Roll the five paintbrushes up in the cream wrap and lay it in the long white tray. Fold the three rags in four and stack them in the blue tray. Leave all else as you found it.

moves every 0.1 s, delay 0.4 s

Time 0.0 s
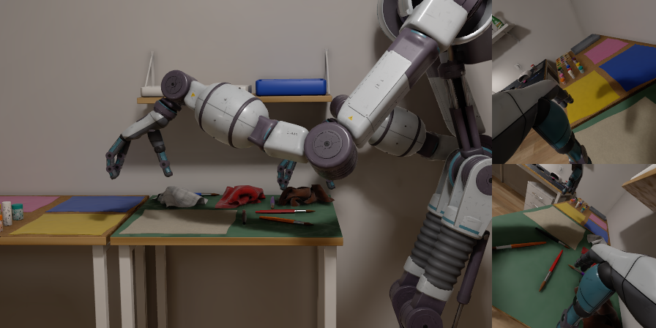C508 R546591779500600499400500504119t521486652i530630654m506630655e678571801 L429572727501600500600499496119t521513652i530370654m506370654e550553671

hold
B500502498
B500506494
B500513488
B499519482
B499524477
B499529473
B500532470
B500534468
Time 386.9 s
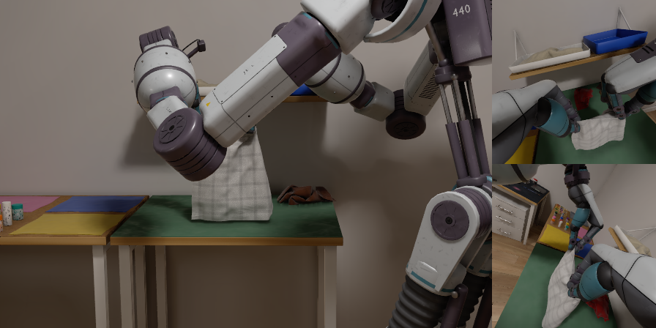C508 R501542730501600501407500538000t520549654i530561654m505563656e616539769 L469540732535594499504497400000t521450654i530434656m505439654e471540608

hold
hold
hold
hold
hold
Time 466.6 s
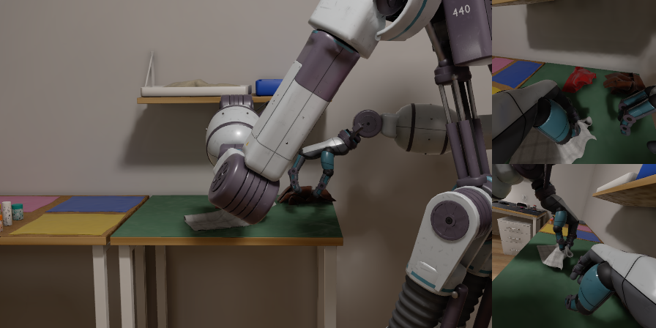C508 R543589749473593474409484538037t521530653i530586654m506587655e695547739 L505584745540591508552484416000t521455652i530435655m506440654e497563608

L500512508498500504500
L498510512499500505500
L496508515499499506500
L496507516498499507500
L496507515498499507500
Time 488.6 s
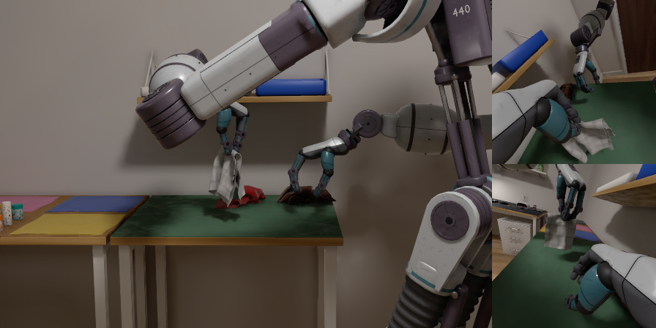C508 R543589749473593474409484538037t521530653i530586654m506587655e695547739 L490559742500600500421500439000t521456653i530437655m506437654e461525620

hold
hold
hold
hold
hold
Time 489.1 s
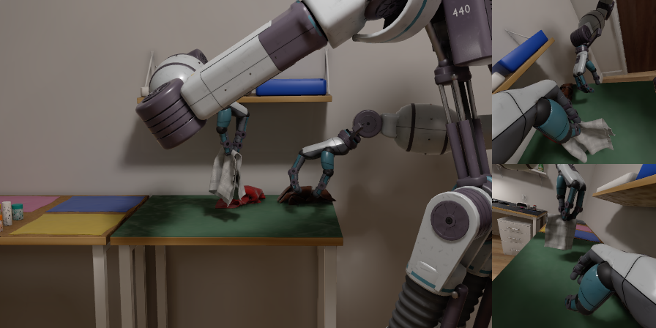C508 R543589749473593474409484538037t521530653i530586654m506587655e695547739 L490559742500600500421500439000t521456653i530437655m506437654e461525620

hold
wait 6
Re501494507
Re502485518
R499500500e502478525
Re502476526
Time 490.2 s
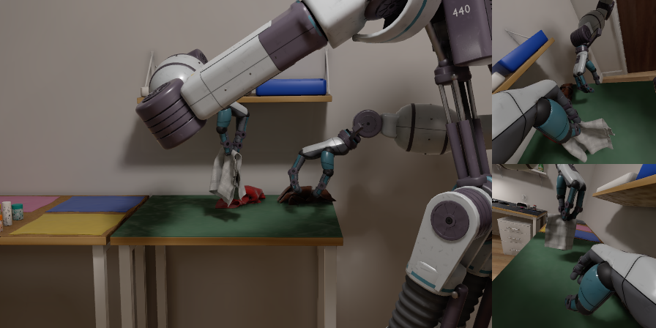C508 R543589749473593474409484538037t521530653i530586654m506587655e695547739 L490559742500600500421500439000t521456653i530437655m506437654e461525620

Re501477525
Re500478524
Re499478523
Re498478521
Re498479520
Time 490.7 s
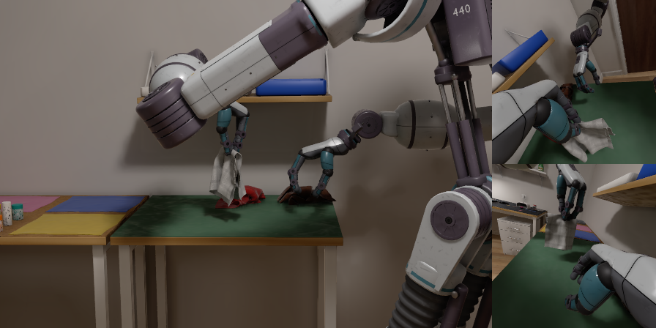C508 R542589749473593475409483538037t521530653i530586654m506587655e696539748 L490559742500600500421500439000t521456653i530437655m506437654e461525620

Re497480519
Re496482517
Re496482516
Re496482515
Re495483514
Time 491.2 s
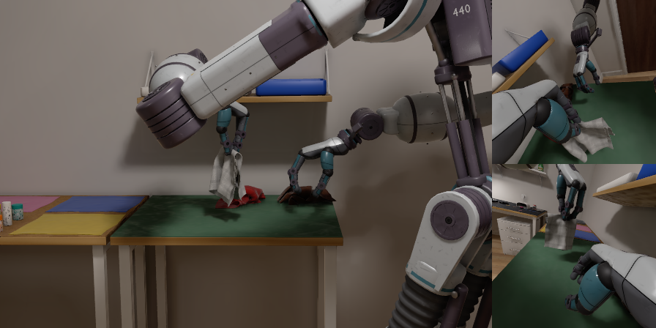C508 R543589749473593475409484538037t521530653i530587654m506587655e695528760 L490559742500600500421500439000t521456653i530437655m506437654e461525620

Re495484514
Re495485513
Re495485512
Re494484512
Re494486511
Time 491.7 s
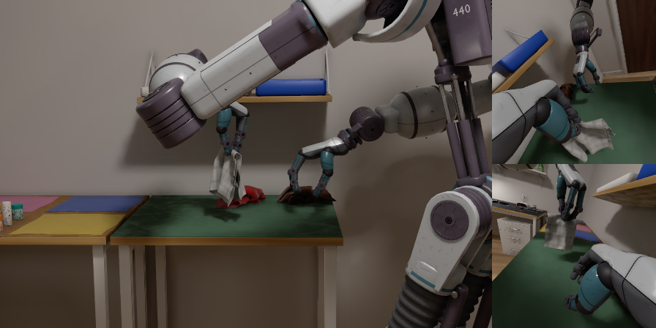C508 R543589749473593475409484538037t521530653i530587654m506587655e693518769 L490559742500600500421500439000t521456653i530437655m506437654e461525620

R500500500e494487510
Re494486510
Re494487509
R500500499499501501500t500497500i500503501m500503500e496491506 L500500500500499500500
R499498497498503502500t500493500i500507501m500507500 L500499500500498500500
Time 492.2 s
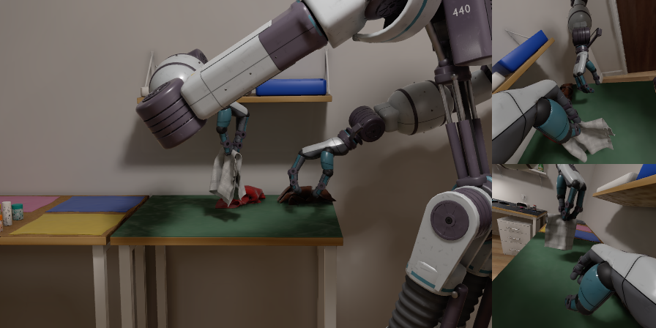C508 R543589749473593475409484538037t521530653i530587654m506587655e690510775 L490559742500600500421500439000t521456653i530437655m506437654e461525620

R498497494497505502500i500506500m500506500 L499498499500496500500
R497495491495508503500 L499497499500494500500
R496495489494510504500 L499496499501493500500
R496495488494511504500 L499496499501492500500
R495495489494511505500 L499496499500492500500
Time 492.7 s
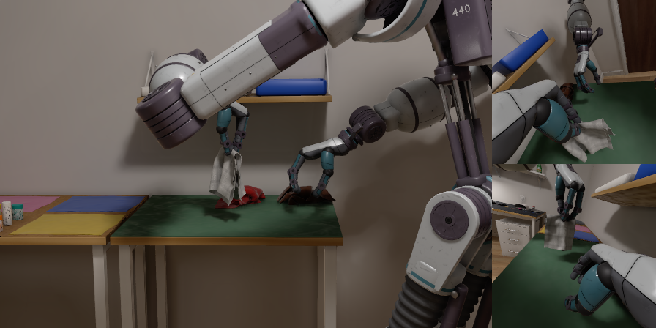C508 R542589748471592474410483540042t521527653i530589655m506589655e688506778 L490559742500600500422500438000t521456653i530437655m506437654e461525620

R495495490494511505500 L499496499500492500500
R495496490494511505500 L498497499500492500500
R494495490494511505500 L498497499500492500500
R494496490493511504500 L499497499500492500500
R494496491493511504500 L499497499500493500500
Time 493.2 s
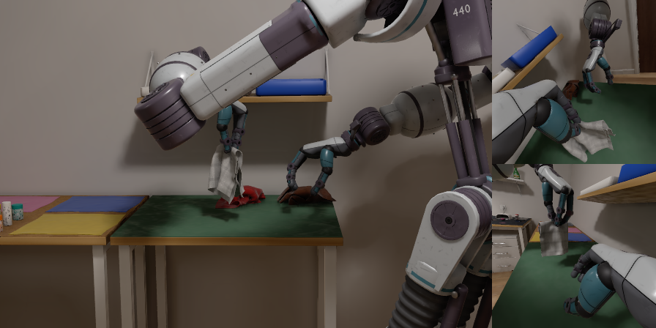C508 R540585743459586471420482557050t521523653i530593654m506593655e691514772 L490557742500600500431500428000t521456653i530437655m506437654e461525616

R494496492494511505500e501522483 L499497499501493500500
R494497493494511505500e500522482 L499496499501492500500
R494498494494511505500e500523480 L498497499500492500500
R494498494494511505500 L498496499500492500500
R494500495494511504500 L498498499500492500500
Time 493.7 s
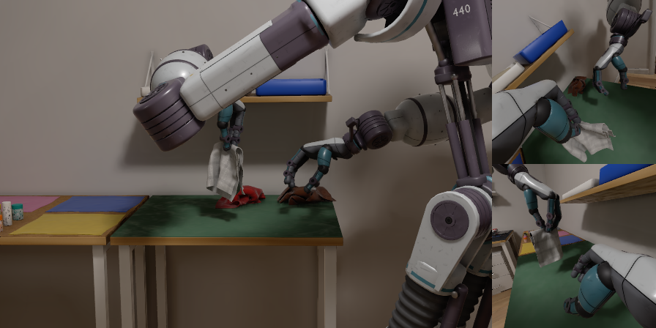C508 R536583738446579470436485575050t521523653i530593654m506593655e693526763 L489555741500600500442500418000t520456653i530437655m506437654e460525613

R493499496494512504500 L499498499500492500500
R493499497494512505500 L499497499500492500500
R493500497495511505500 L498498499500492500500
R493501498496511506500e496523473 L498497499500492500500
R493501498498511507500 L499497499500492500500
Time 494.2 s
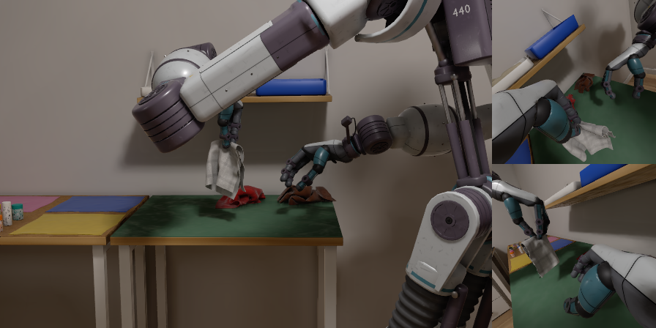C508 R532581735434570474454489588050t521523653i530593654m506593655e692538752 L488553741500600500456500410000t520456653i530437655m506437654e460526610

R493501498499511508500 L499498499500491500500
R493502498500511508500 L498498499500491500500
R492502498500511509500 L498497499500491500500
R492502498500511509500 L498497499500491500500
R492502498499511508500e489522460 L498499499500492501500
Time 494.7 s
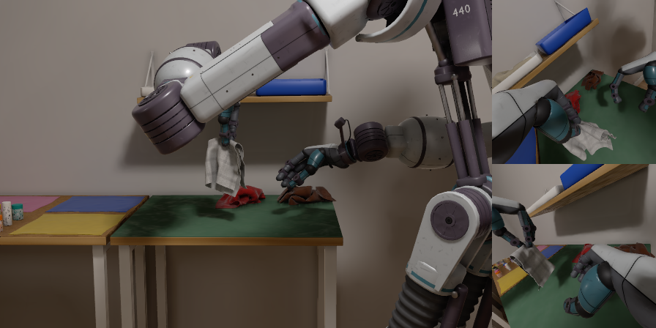C508 R528580734422560483474493596050t521523653i530593654m506593655e690551738 L487552740500600500470500405000t520456653i530438655m506437654e461526608

R491501499499511508500e486520462 L498498499500492501500e499499497
R490501500500512508500e484519460 L498498499500491500500
R490501500500512508500e482518460 L498497499500491500500
R490502499499511508500e482516462 L498499498500492500500
R490503500499511509500e480514464 L498498499500492500500
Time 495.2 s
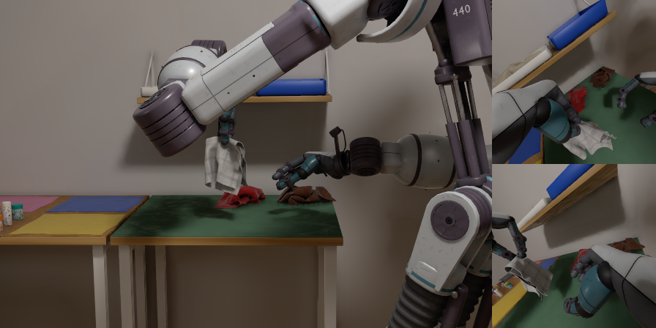C508 R523580734412547500496492600050t521523653i530593654m506593655e686564716 L486551740500600500486500401000t520456653i530438655m506437654e461528607

R490501501500511509500e478512467 L498497499500491500500
R490502501500511508500e477511470 L498499499500491500500
R489502502499511508500 L498499499500491501500
R489501503499511508500 L498498499500492501500
R491501503500510507500 L499499499500493500500
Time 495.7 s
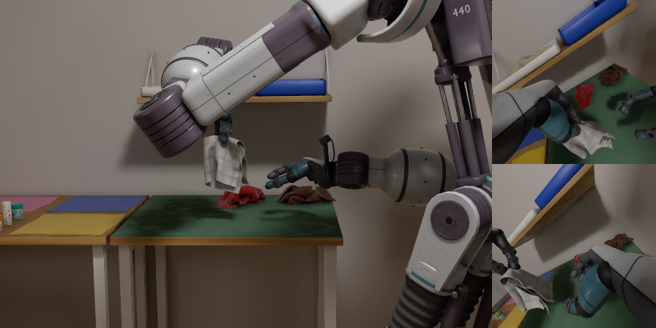C508 R518580735407533519518494598050t521523653i530593654m506593655e676573696 L485550739500600500503500400000t520456653i530438655m506437654e462528606

R493501502500507505500 L499500500500495500500
R495500502500504503500 L499500500500497500500
R498500502500502501500
hold
R500500499
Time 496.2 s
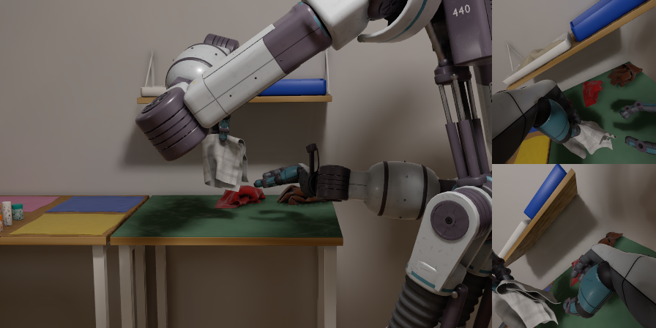C508 R512581737409519537538499593050t521523653i530593654m506593655e663578682 L484549738500600500519500402000t520455653i530438655m506437654e463530606

hold
hold
hold
hold
hold
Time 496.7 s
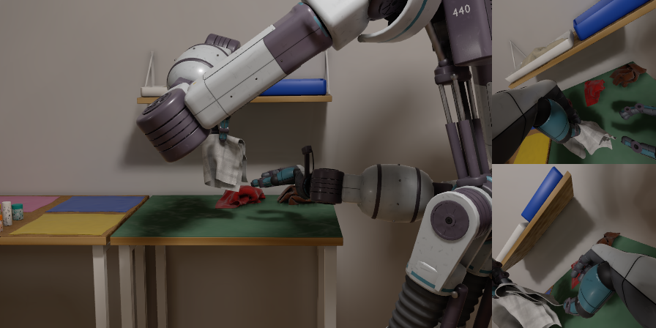C508 R511581738410517541541500591050t521523653i530593654m506593655e660579680 L483549738500600500521500402000t520455653i530438655m506437654e463530606

hold
hold
R497501500
R494503499
R492504499499500500500
R491505499
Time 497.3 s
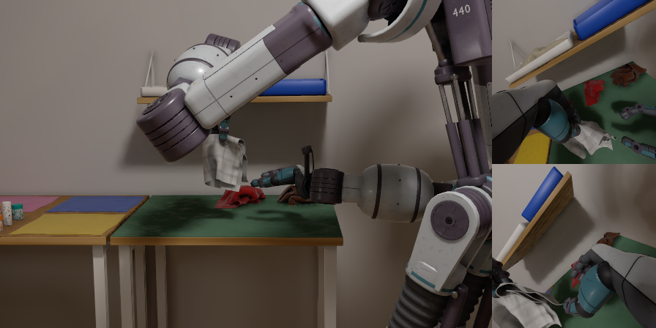C508 R511581738410517541541500591050t521523653i530593654m506593655e660579680 L483549738500600500521500402000t520455653i530438655m506437654e463530606

R490504501
R490503504
R491502508
R492501511e492501509
R490500509e490501508
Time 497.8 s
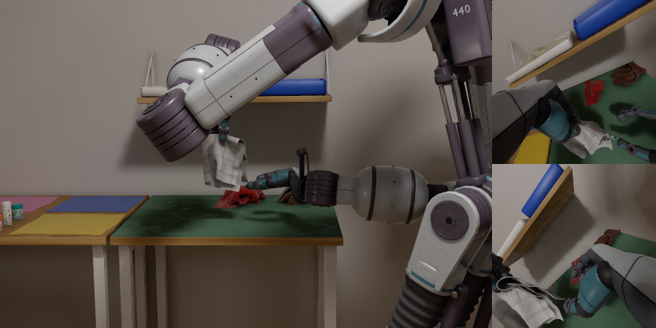C508 R507582738410517541541500591050t521523653i530593654m506593655e657580679 L483549738500600500521500402000t520455653i530438655m506437654e463530606

R488500506e488502505
R488499502 L500500500
R489499499
R490496495
R492496491
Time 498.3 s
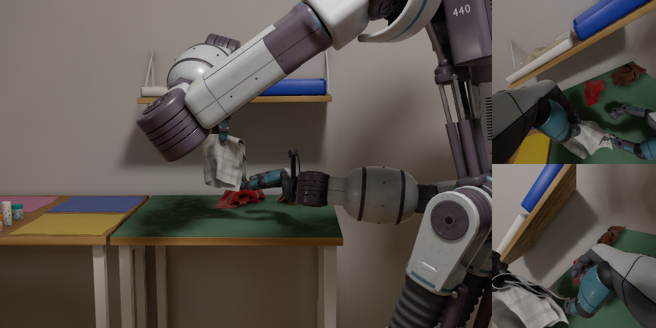C508 R502583742410517541541500591050t521523653i530593654m506593655e651580682 L484549738500600500521500402000t520455653i530438655m506437654e463530606

R494495489
R495494489
R496492491
R497491493
R498490494
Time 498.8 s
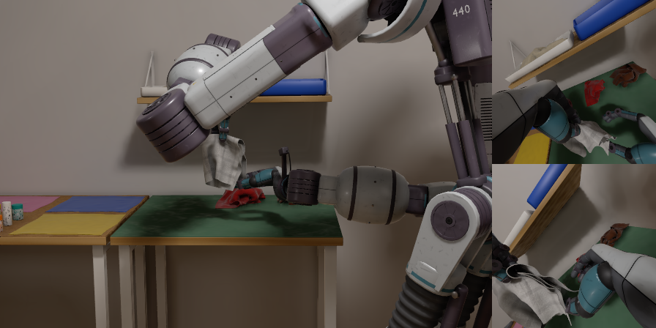C508 R496582740410517541541500591050t521523653i530593654m506593655e645581681 L483549738500600500521500402000t520455653i530438655m506437654e463530606

R498489495
R498490497
R499493498
R500496499e500500503
hold
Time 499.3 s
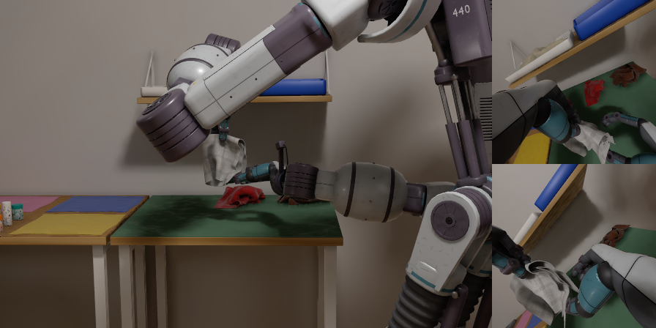C508 R495577736410517541541500591050t521523653i530593654m506593655e643581678 L483549738500600500521500402000t520455653i530438655m506437654e463530606

hold
hold
hold
hold
hold
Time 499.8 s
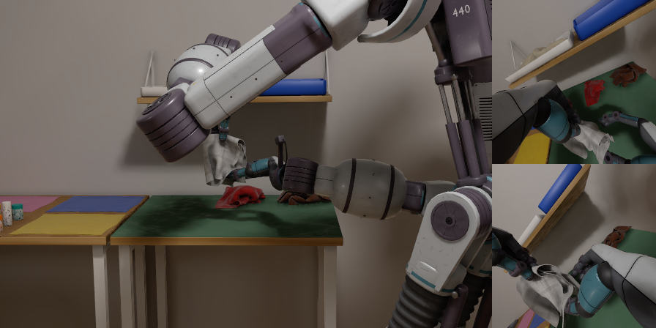C508 R494574735410517541541500591050t521523653i530593654m506593655e643581678 L483549738500600500521500402000t520455653i530438655m506437654e463530606

hold
hold
hold
hold
hold
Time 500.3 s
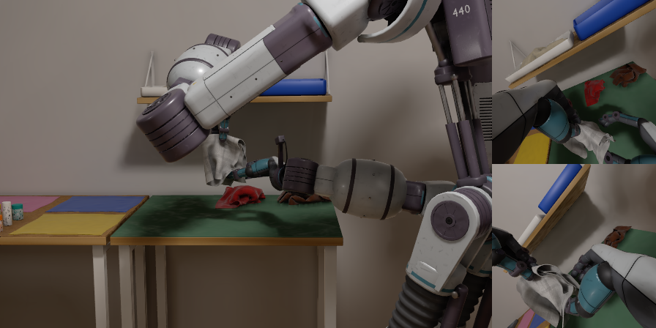C508 R494574735410517541541500591050t521523653i530593654m506593655e643581678 L483549738500600500521500402000t520455653i530438655m506437654e463530606

Rt500503500m500499500
R499503500t500506500i500497500m500496500
R497506500t500507500i500493500m500492500
R496508499i500490500m500490500
R495510499t500505500i500494500m500495500
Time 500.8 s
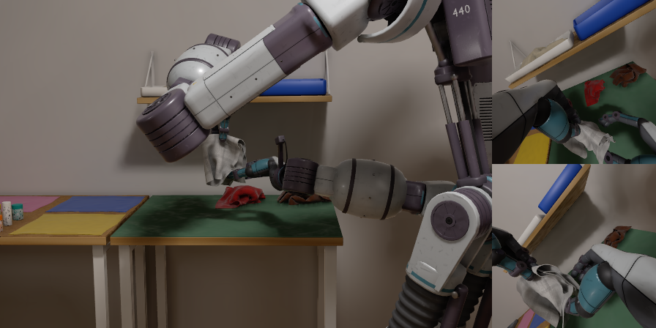C508 R494574735410517541541500591050t521523653i530593654m506593655e643581678 L483549738500600500521500402000t520455653i530438655m506437654e463530606

R494511499t500504500i500496500m500495500
R494510500t500504500i500497500
R494509501t500502500i500499500m500498500
R494507502t501507498i500495499m500497499
R496505503t501513497i500492498m500495498
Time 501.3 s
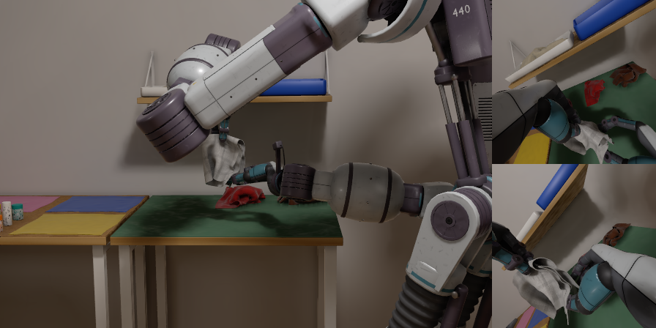C508 R492578735410517541541500591033t521531653i530584654m506584655e641581678 L483549738500600500521500402000t520455653i530438655m506437654e463530606

R497503504t501511497
Rt500505499i500496500
R500500501t500499501i500500501m500499501
Rt499496501i500502501
Rt499496501
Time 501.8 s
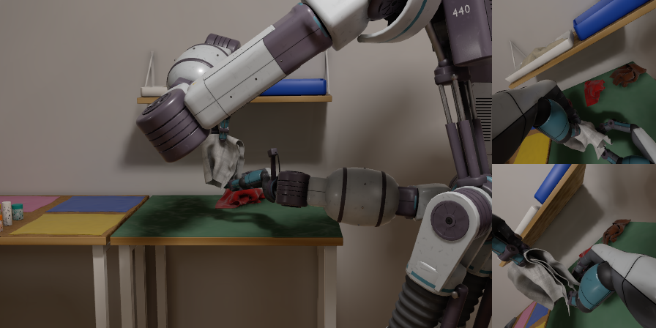C508 R489582736410517541541500591016t522541652i530577653m506578653e638582678 L483549738500600500521500402000t520455653i530438655m506437654e463530606

Rm500499500
Rt500498501
Rt500498501
Rt500498501i500501501
hold
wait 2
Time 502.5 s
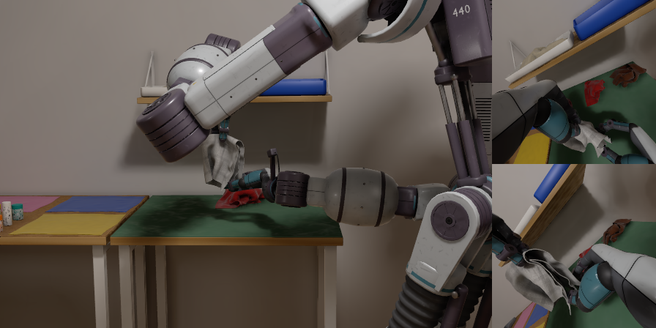C508 R489582736410517541541500591017t522539653i530577654m506576654e638582679 L483549738500600500521500402000t520455653i530438655m506437654e463530606

R503501500501500500500i500499500
R507502499
R512504498
R515504497
R516505496
R517505496e517498501
R517505496t500499500i500502500m500503501e517498502
R517506496500500499500t500497500i500504500m500505501
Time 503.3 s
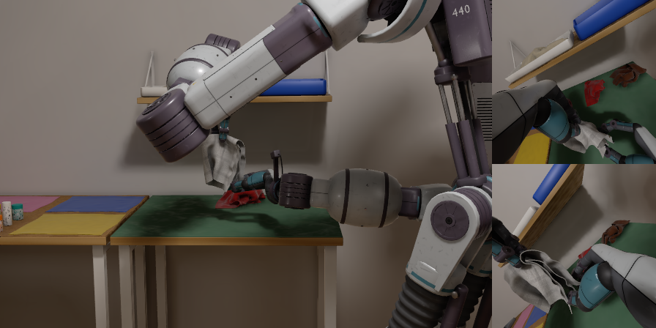C508 R492583736410517541541500591018t521538653i530577655m506576654e641581678 L483549738500600500521500402000t520455653i530438655m506437654e463530606

R514505497i500504500
R507500499m500503500
L500499500500499500500
hold
hold
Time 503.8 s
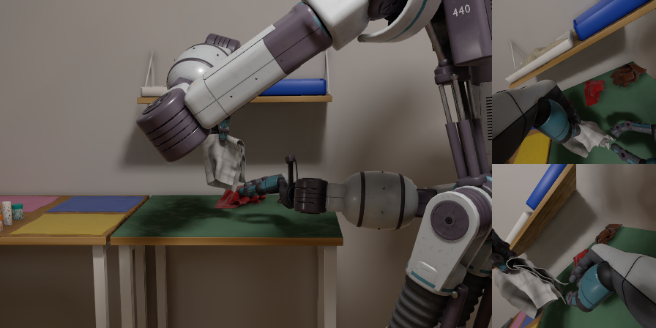C508 R501586733410518541541499591021t521537653i530578655m506578655e651581678 L483549738500600500521500402000t520455653i530438655m506437654e463530606

hold
hold
hold
hold
hold
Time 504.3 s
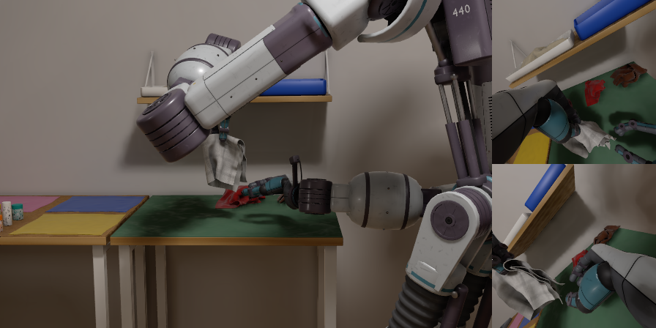C508 R503586733410518541541499591026t521535653i530581655m506581655e652580678 L484549738500600500522500402000t520455653i530438655m506437654e463530606

hold
hold
hold
hold
R502500500499498498500 L501495499501500500500
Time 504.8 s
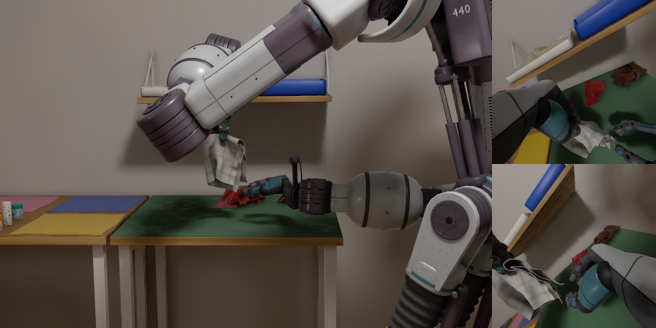C508 R503586733410518541541499591026t521535653i530581655m506581655e652580678 L484549738500600500522500402000t520455653i530438655m506437654e463530606

R505500500499496496500 L502490498503499500500
R507499500498494493500 L504484497504499500500
R508499500498493491500 L506481496505499499500
R508498500498492491500 L506477497506498499500
R508499500497491490500 L507477497506498500500
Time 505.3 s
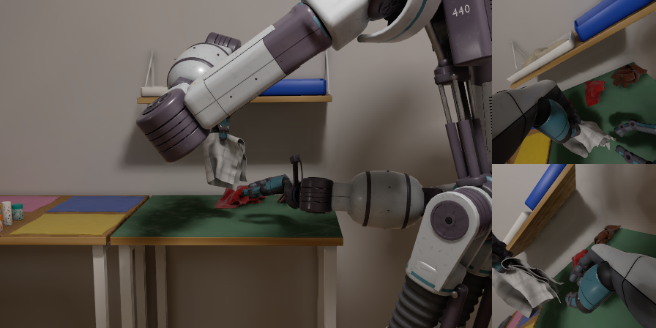C508 R504586733410520539539499592026t521535653i530581655m506581655e653580678 L484547738500600501522501403000t520455653i530438655m506437654e463530606

R506499501497491490500 L508476498506499500500
R505498502497491490500e511496527 L509476498506499499500
R503499502497491489500 L510476498507498499500
R501498502498491489500 L511476499507498500500
R500498502501491490500 L512475500506498499500
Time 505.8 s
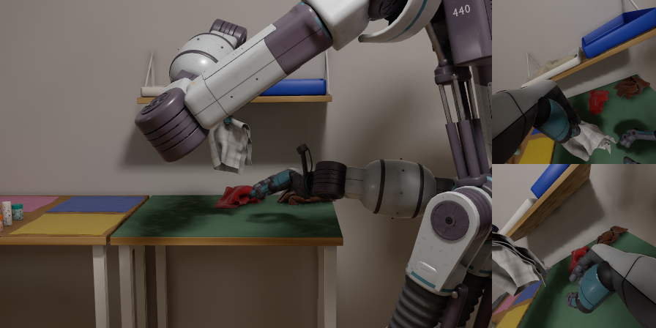C508 R508587732410537524525498597026t521535653i530581655m506581655e662579683 L487536737500599512525512404000t520455653i530438655m506437654e463529604

R499498503504491490500 L513473501506498499500
R498499505506492490500 L515471503506498499500
R496498506506492491500e496494531 L517471505506497499500
R496498507506492490500 L518471507506497499500
R496498508506491490500 L519471509506498498500e500497523
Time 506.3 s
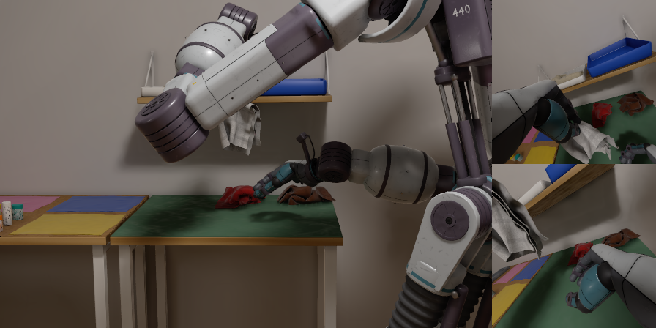C508 R509587732416554509508497600026t521535653i530581655m506581655e666576698 L493522737501597524529523407000t520455653i530438655m506437654e463530604

R495498509505491490500 L519471509506498498500
R495498510505492490500 L520471510506497499500
R495499509505492490500 L520474511506497499500
R494499510506492491500 L520475512507498499500
R494498511506491491500 L519478512507498499500
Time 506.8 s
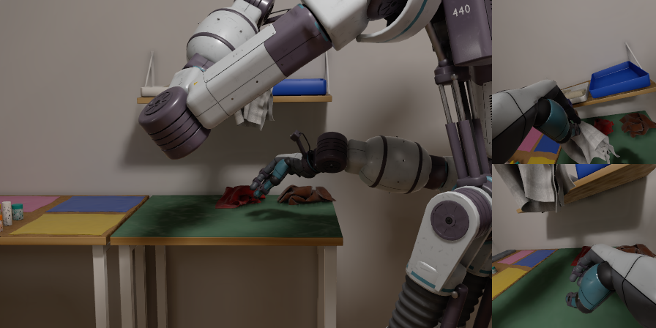C508 R508587736427568503491485599026t521535653i530581655m506581655e664573714 L503506741502594535534533412000t520455653i530438655m506437654e463529614

R494498510506491490500e489488531 L518480511506497499500
R494498509507493491500e489489527 L517483512505498499500
R494499508508494493500 L516487513504499500500
R495499509510495494500 L515488513
R495499509512495494500 L516488514502500500500
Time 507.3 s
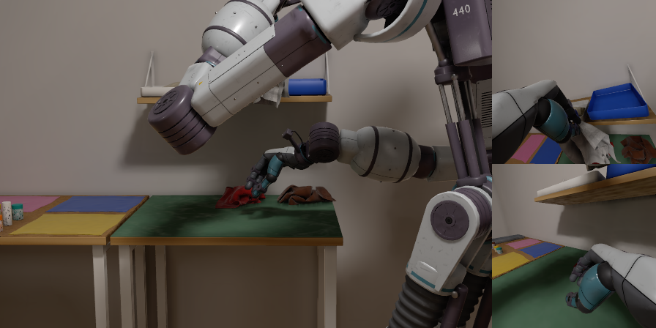C508 R505586741440580501472478594026t521535653i530581655m506581655e659569728 L513492747502589546539542418000t520455653i530438655m506437654e466529630

R494499509512495494500 L515489516502500500500
R494500509511495495500 L514490517502500500500
R494500510512495495500 L514491518e506492524
R494500511512496495500 L513492519502500500500e506493523
R493499511511496495500 L512493519e508495521
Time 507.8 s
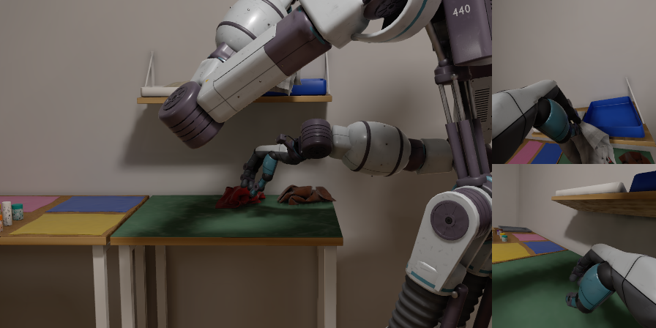C508 R503586746451587511459466585026t521535653i530581655m506581655e654564739 L522484754502586551541546421000t520455653i530438655m506437654e470528644

R494500509510496495500 L512496518e509497519
R495499508509496497500 L509496515502500500500e507497514
R497501505506497497500 L507499510
R498500503 L503500505
R499499501501500500500 L501499501
